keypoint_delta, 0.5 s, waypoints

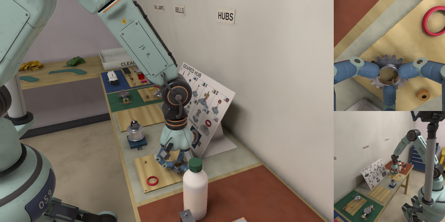R 7 465 491, 0 100 0, -62 0 78, 27, tips 0 -23 132, 18 10 131, -17 10 131. Base. Camera 490, -3 48 87, 100 6 0

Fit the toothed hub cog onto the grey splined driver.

R467453540491500506508501481t500509495i486492491m513492492 B500500500
